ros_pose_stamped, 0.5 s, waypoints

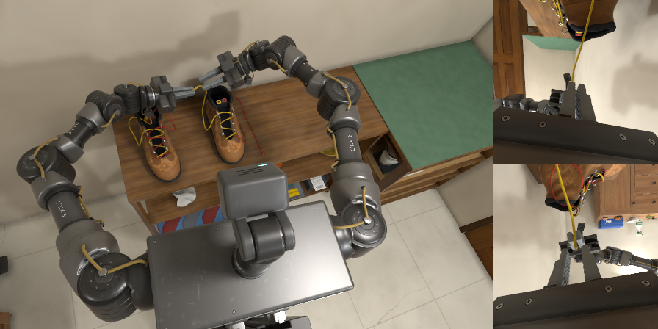R 667 -28 327, -9 92 -38, -97 -16 -17, 20. L 664 22 297, 20 -94 -27, 97 15 18, 4. Base. Camera -26 91 1196, 39 -19 -90, -24 -97 10
right_pose: {position: {x: 0.6667, y: -0.0276, z: 0.3273}, orientation: {x: -0.663, y: 0.501, z: 0.375, w: 0.411}}
right_gripper: {position: 0.0205}
left_pose: {position: {x: 0.6635, y: 0.0218, z: 0.2972}, orientation: {x: 0.557, y: 0.568, z: -0.336, w: 0.503}}
left_gripper: {position: 0.0045}
base: {forward: 0.0000, left: 0.0000, turn_left: 0.000}

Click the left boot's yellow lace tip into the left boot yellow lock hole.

right_pose: {position: {x: 0.6650, y: -0.0075, z: 0.3145}, orientation: {x: -0.663, y: 0.501, z: 0.375, w: 0.410}}
left_pose: {position: {x: 0.6636, y: 0.0218, z: 0.2972}, orientation: {x: 0.557, y: 0.568, z: -0.336, w: 0.504}}
left_gripper: {position: 0.0004}
